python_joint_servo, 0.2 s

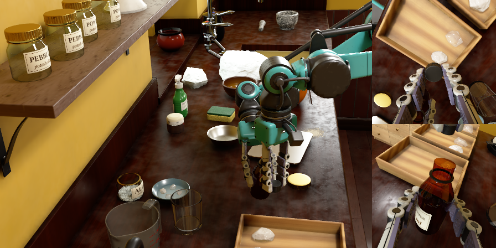R joints -13 30 122 55 93 87, 518 146 104, -23 78 -58, 96 28 1, 49. L joints 11 5 97 0 90 125, 482 267 178, 0 1 -100, 69 72 0, 29. Torso joints 75. Camera 449 1218 789, 21 -87 -44, -98 -21 -6
right.servo_j([-0.223, 0.531, 2.129, 0.955, 1.616, 1.525])
right.gripper.move(0.049)
left.servo_j([0.190, 0.094, 1.689, -0.007, 1.571, 2.184])
left.gripper.move(0.029)
torso.move(0.075)

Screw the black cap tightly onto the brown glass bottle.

right.servo_j([-0.184, 0.547, 2.339, 1.162, 1.525, 1.587])
right.gripper.move(0.040)
left.servo_j([0.072, 0.106, 1.665, -0.001, 1.571, 2.301])
left.gripper.move(0.019)
